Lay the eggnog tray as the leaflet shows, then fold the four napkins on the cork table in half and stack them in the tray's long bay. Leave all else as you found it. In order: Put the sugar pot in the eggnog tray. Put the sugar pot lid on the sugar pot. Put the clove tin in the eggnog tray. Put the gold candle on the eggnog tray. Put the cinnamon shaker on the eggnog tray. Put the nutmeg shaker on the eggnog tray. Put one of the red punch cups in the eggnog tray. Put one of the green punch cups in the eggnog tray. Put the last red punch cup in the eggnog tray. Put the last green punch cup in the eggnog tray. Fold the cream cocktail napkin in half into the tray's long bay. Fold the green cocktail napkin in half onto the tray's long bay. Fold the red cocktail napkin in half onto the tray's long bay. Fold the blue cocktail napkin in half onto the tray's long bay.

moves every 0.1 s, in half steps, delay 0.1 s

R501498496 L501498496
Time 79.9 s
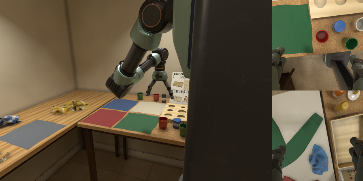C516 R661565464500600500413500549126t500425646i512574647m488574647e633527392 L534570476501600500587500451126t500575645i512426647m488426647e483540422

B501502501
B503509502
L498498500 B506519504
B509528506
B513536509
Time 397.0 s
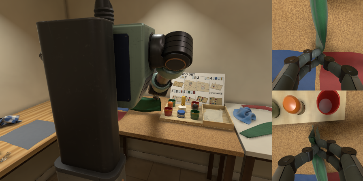C516 R536591527499600500465499406000t500494644i512507646m488506645e529549449 L492591542501600500465500406000t500509646i512499647m488498646e458549471

hold
hold
hold
hold
hold
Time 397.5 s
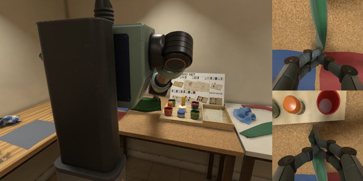C516 R536591527499600500465499407000t500494644i512507646m488506645e529549449 L493591542501600500465500406000t500509646i512499647m488498646e458549471

hold
hold
hold
hold
L499498498
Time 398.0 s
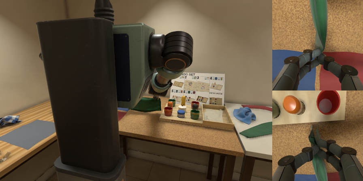C516 R536591527499600500465499407000t500494644i512507646m488506645e529549449 L492591542501600500465500406000t500509646i512499647m488498646e458549471

hold
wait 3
R499498498497504503500 L499498498500504502500
R497500497492510506500 L496500499500510502500
R493502494490512508500 L494502500500512500500
R489504493489514510500 L491504502498514500500
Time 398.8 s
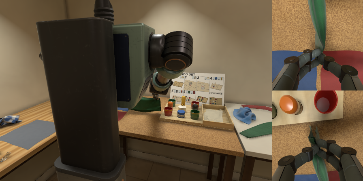C516 R536591527496600496460495408000t500494644i512507646m488506645e530548451 L492591542500600499461499408000t500509646i512499647m488498646e458548472

R485504492489514510500 L489504501498514500500
R484506490487514509500 L489504503500514500500
R482506489487514509500 L486506505500516500500
R480506489487514509500 L486506505500516502500
R476506488489514510500 L484506506500514502500
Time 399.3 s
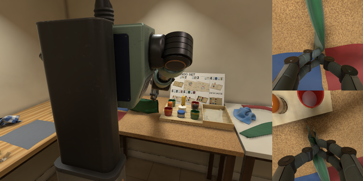C516 R531593525486598486450481416000t500494644i512507646m488506645e533543453 L489593544500600498448498414000t500509646i512499647m488498646e456549473

R475506485489514510500 L482506508500512500500
R473504485489514510500 L482504508500514500500
R470504486489512510500 L482504506500514500500
R470504486489512510500 L482502506500512500500
R469502484489512510500 L482502508498512501500
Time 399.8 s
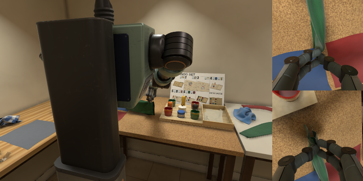C516 R524595522475594478442468425000t500494644i512507646m488506645e533541455 L485595546499600498438498422000t500509646i512499647m488498646e454548475

R469500484490512508500 L484500508498512501500
R468498486490512508500 L484498506500512500500
R468496486490510508500 L482496506500512500500
R468496486492510506500 L483494504500510500500
R468494486492510506500 L484494504500510500500
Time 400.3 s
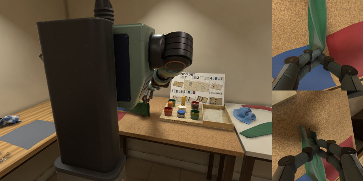C516 R515596519466590472437456436000t500494644i512507646m488506645e532540455 L480596549498600497429496429000t500509646i512499647m488498646e451547477

R470494486492508506500 L486494505500510500500
R474492487492508506500 L488492505500508500500
R476492488495508505500 L489492503500506500500
R478492488495506505500 L489492501500506500500
R480492491495506503500 L490492500500506500500
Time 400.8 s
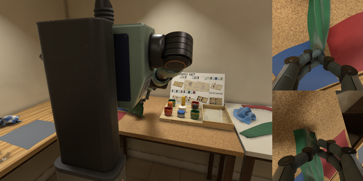C516 R507594517459586470435449444000t500494644i512507646m488506645e530541455 L476594551498600497424496435000t500509646i512499647m488498646e449546479

R484492492497504503500 L492492500500506502500
R485492492497504503500 L494492500
R489494493 L496494499500502500500
R493496494
hold
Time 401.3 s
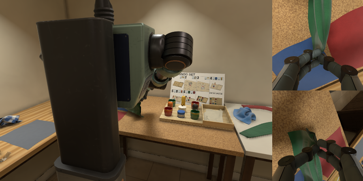C516 R503593516456584469434446448000t500494644i512507646m488505645e528542454 L475593552497600496422495438000t500509646i512499647m488498646e448545480

hold
hold
hold
hold
R503496495
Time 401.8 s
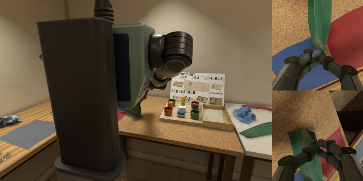C516 R503593516456584469434446448000t500494644i512507646m488505645e528542454 L475593552497600496422495438000t500509646i512499647m488498646e448545480

hold
hold
hold
L500496498
R499490496e503484505 L500488498e501484504
R499476496e503470505 L501476496e501472504
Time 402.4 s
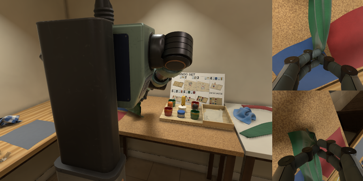C516 R504593516456584469434446448000t500494644i512507646m488505645e528542454 L475593552497600496422495438000t500509646i512499647m488498646e448545480

R499462496e505456505 L501462496e501460502
R499450496e503450505 L499452496e501452504
R501442496e503450505 L499442496e501450504
R501448496e503452505 L499446498e501450504
R501456496e503452503 L500454498e501452504
